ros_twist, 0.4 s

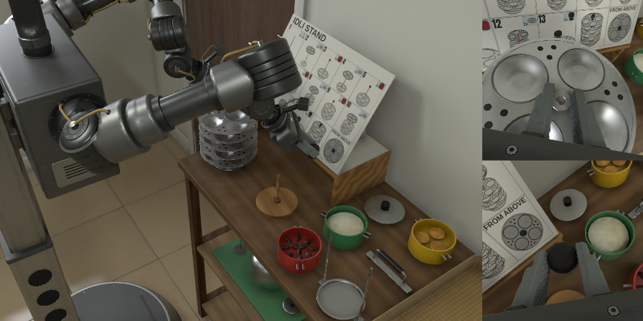R 589 -317 1095, 63 -31 -71, -44 -90 0, 30. L 521 -72 1123, 69 -34 -64, -44 -90 0, 19. Base. Camera -102 -1129 1962, 38 65 -65, 86 -51 0

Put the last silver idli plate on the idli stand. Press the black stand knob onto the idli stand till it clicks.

right_twist: {linear: {x: -0.026, y: 0.199, z: 0.052}, angular: {x: -0.01, y: 0.00, z: 0.59}}
right_gripper: {position: 0.000}
left_twist: {linear: {x: -0.011, y: 0.144, z: -0.016}, angular: {x: -0.01, y: 0.00, z: 0.19}}
left_gripper: {position: 0.000}
cmd_vel: {linear: {x: 0.000, y: 0.000}, angular: {z: 0.000}}
